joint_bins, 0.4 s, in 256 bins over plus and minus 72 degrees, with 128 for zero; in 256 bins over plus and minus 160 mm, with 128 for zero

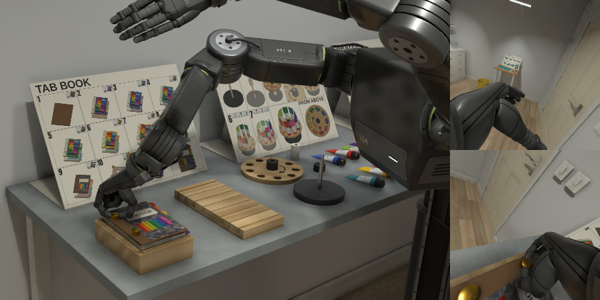R joints 99 16 -122 76 -114 68 -75, 642 -119 60, 0 0 -100, 83 -56 0, 5, tips 10 26 90, 15 50 92, 6 37 53, -8 35 48, -18 33 43. L joints 135 25 -105 89 -110 69 -38, 628 48 490, 66 -54 -53, -63 -77 0, 81, tips 13 10 103, 18 -89 104, 3 -90 105, -11 -90 102, -24 -88 86. Torso joints 707. Base. Camera 791 1031 643, -29 -89 -35, -95 30 4

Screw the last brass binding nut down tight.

130 137 127 137 122 110 108 39 128 123 129 128 134 128 128 128 128 128 127 129 128 128 128 128 128 128 128 128 128 128 255 128 128 128 128 128 128 128 128 128 128 128 128 128 128 128 128 128 128 128
